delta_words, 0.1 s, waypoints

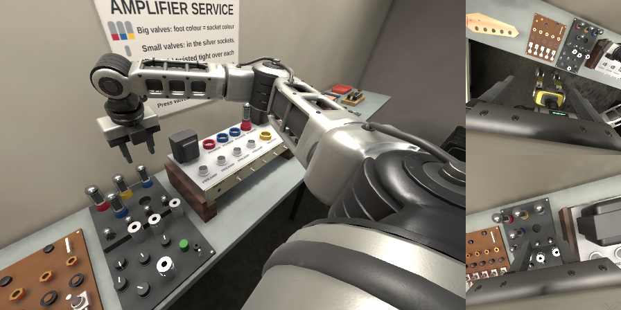R -245 287 376, -18 97 19, 74 0 67, 48. L -351 -80 22, 0 100 0, 67 0 74, 110. Base. Head -48 38. Camera 498, 0 61 79, 100 0 0

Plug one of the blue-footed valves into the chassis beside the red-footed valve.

R left 21 down 14 near 18 tipaway 0 L right 0 B500500500 E503499
